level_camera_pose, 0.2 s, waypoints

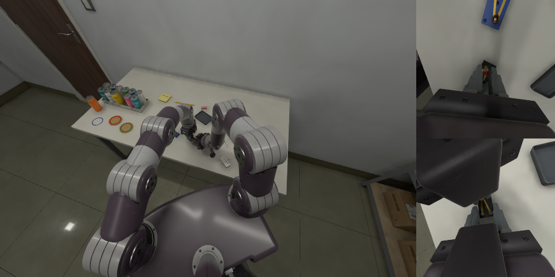R -78 761 482, -53 70 47, 67 1 74, 34. L -110 745 503, 0 100 1, 39 -1 92, 18. Camera 1582, 0 84 55, 100 0 0
R481690370447570547567501574034 L472686376500600501539499592018

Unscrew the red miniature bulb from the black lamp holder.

R481690370447570547567501574000 L473686376499600501578500563018
